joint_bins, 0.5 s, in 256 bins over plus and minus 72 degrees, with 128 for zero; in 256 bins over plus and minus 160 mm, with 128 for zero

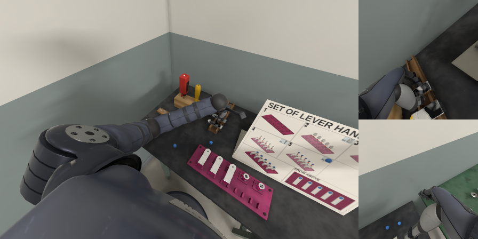R joints 52 62 -13 56 71 -71 36, 617 -614 1127, 38 57 -73, 70 -69 -17, 96, tips 15 -12 123, 21 106 124, 4 106 125, -13 107 122, -28 104 102. L joints 38 18 -42 96 16 -84 39, 595 94 921, -1 0 -100, -100 5 1, 21, tips 15 -28 124, 23 -64 126, 7 -64 125, -10 -40 63, -21 -39 56. Torso joints 754. Base. Head 35 52. Camera 112 43 1458, 50 35 -79, 57 -82 0

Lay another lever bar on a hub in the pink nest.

128 128 128 128 128 128 128 255 128 128 128 128 128 128 128 128 128 128 128 128 128 128 128 131 130 130 134 135 123 122 15 128 128 128 128 128 127 128 129 128 128 128 125 128 128 126 128 128 128 128 128 128
